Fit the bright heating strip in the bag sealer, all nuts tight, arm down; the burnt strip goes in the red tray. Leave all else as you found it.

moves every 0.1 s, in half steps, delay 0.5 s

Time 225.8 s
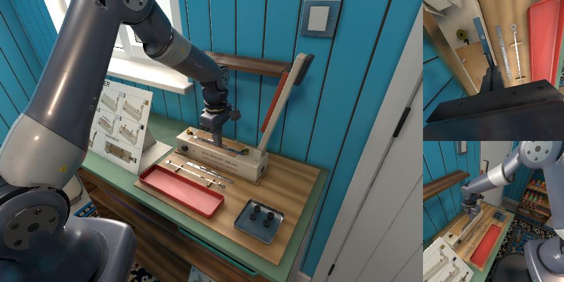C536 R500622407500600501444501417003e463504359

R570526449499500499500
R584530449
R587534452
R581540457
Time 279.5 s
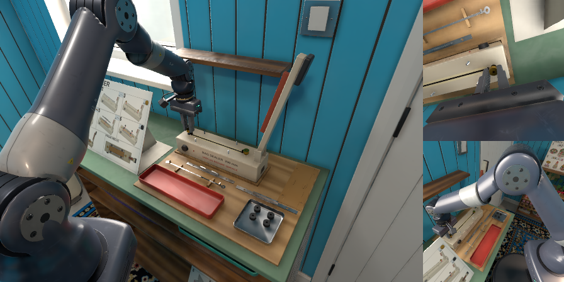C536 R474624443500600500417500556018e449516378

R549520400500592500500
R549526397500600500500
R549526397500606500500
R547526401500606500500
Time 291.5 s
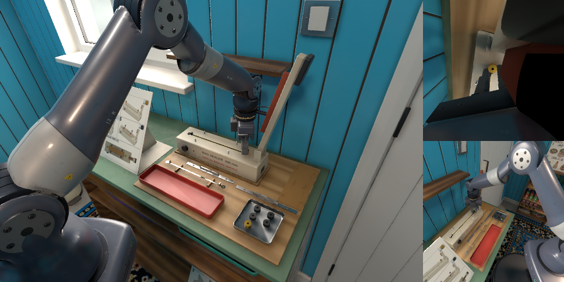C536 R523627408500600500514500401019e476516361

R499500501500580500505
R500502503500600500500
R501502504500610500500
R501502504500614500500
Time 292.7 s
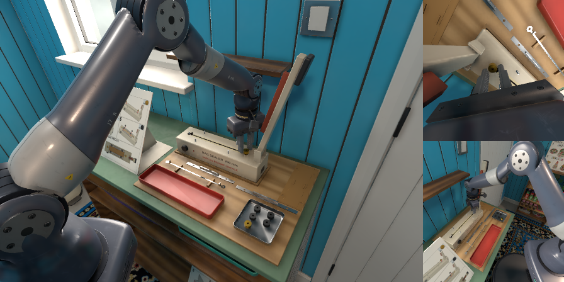C536 R524627410500600500403500477024e476517362

hold
R497500497500462500492
R494500497500422500500
R494500497500400500500
R495500494500390500500
R495500494500386500500
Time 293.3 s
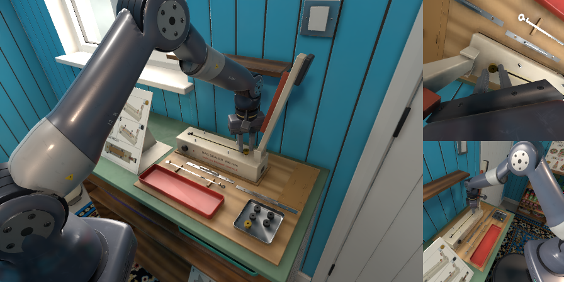C536 R524627410500600500401500486024e476517362

R496500493500382500500
R496500493500382500500
R499500493500394500500
R497500494499434501500
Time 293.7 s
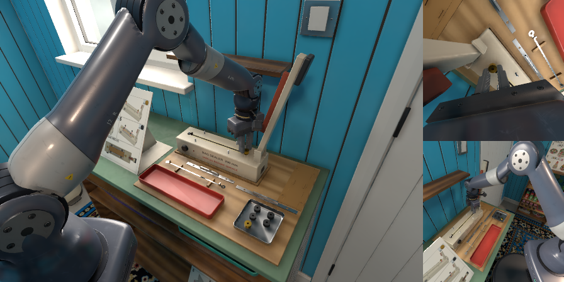C536 R523627409500600500426500433019e476516362

R497502497500478500500
R497502497500496500500
hold
R499502499500506500506
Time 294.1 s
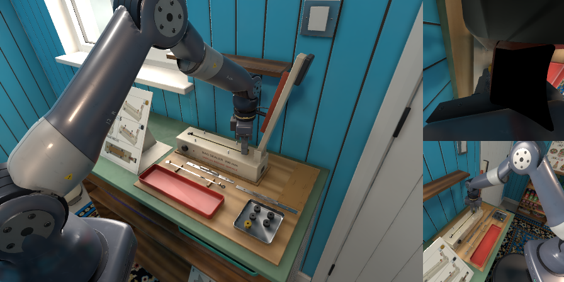C536 R523627408500600500505500400019e476515361

R500502500500538500500
R500500503500574500500
R500500506500600500500
R501502504500612500500
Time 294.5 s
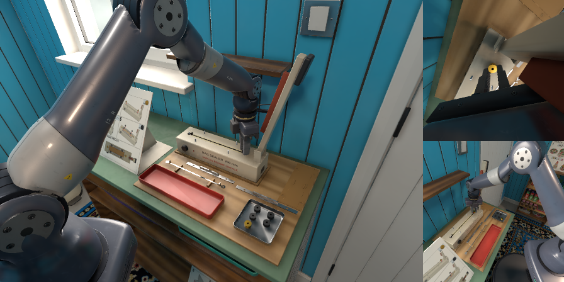C536 R522626408500600500524500403018e476515361

R503502503500614500500
R503500503500614500500
R503500503500616500500
R504500502501608499500
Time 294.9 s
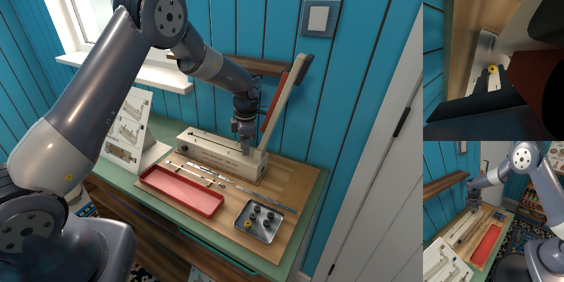C536 R523626409500600500486500401024e476516362

R501500499501566499500
R499500499500522500500
R499502499
hold
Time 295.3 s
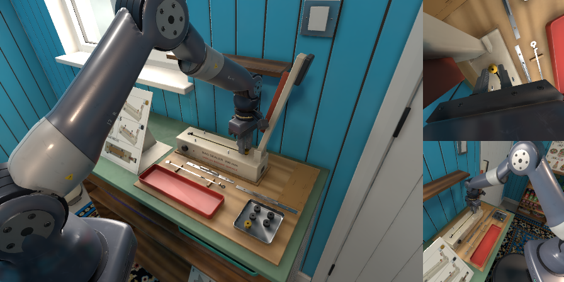C536 R523627410500600499415500448024e476517362

R499502499500492500491
R497500497500460500500
R496500498500426500500
R494500497500402500500
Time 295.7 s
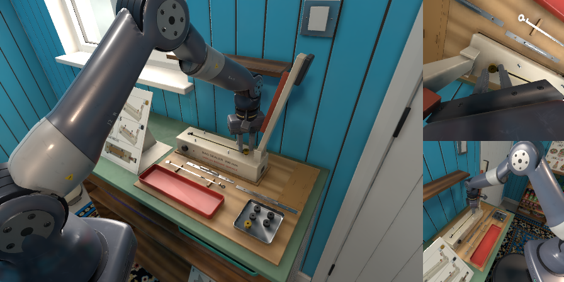C536 R524626410500600500401500487024e476517362

R495500494500390500500
R495500494500384500500
R496500493500384500500
R496500493500382500500
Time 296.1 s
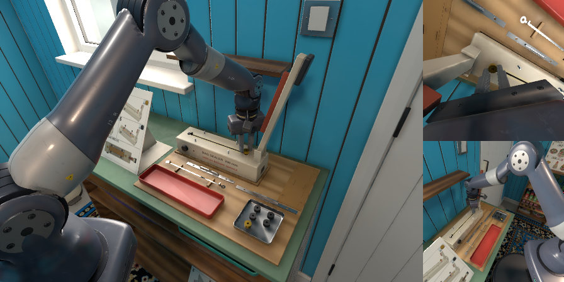C536 R524627410500600500406500466018e476517362

R497500491500392500500
R497500494500432500500
hold
hold
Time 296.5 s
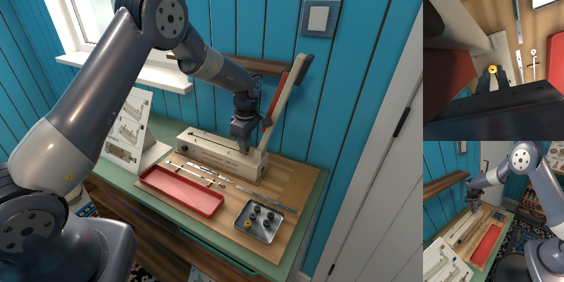C536 R523627409500600500462500407018e476516362

R497500497499500501500
hold
hold
R497500500500540500506
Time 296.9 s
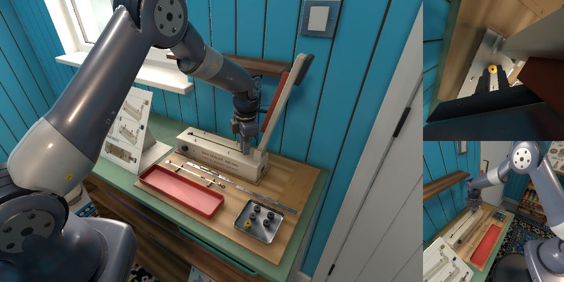C536 R523627408500600500524500403018e476515361

R499500501500580500500
R500500503500600500500
R501502504500610500500
R501502504500616500500
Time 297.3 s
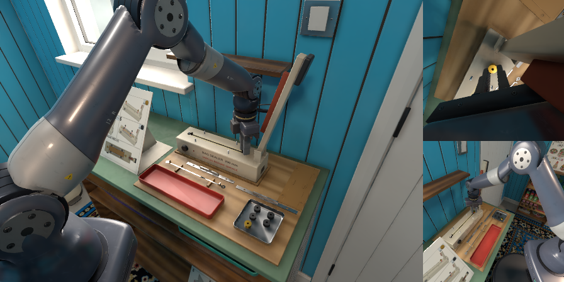C536 R523627408500600500525500403018e476516361

R503502503500616500500
R503500503501616499500
R504500502501608499500
R503500500500566500500
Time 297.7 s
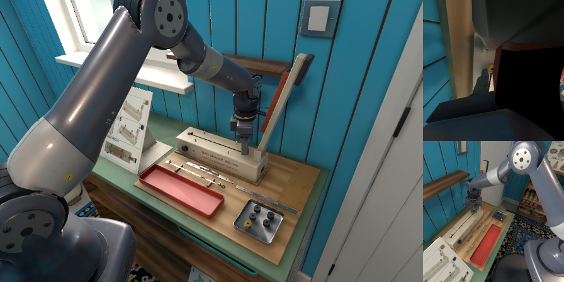C536 R523626409500600500465500406024e476516362

R501502499500524500500
R499502499
hold
R499500499500492500492
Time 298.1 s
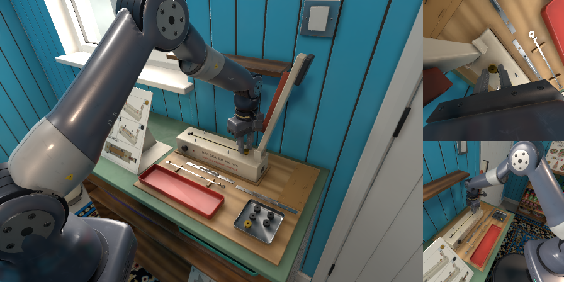C536 R523627410500600500406500467024e476517362

R496500498500460500500
R494500497500426500500
R494500497500402500500
R495500494500390500500
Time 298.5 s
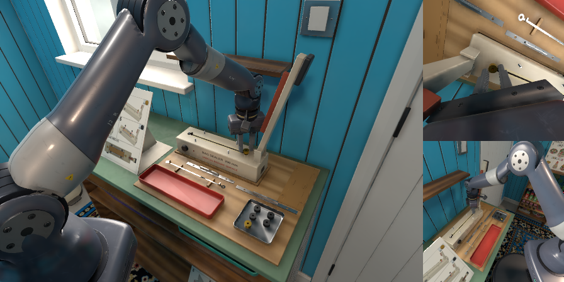C536 R524627410500600500401500487024e476517362

R495500494500386500500
R496500493500384500500
R496500493500382500500
R499500493500392500500
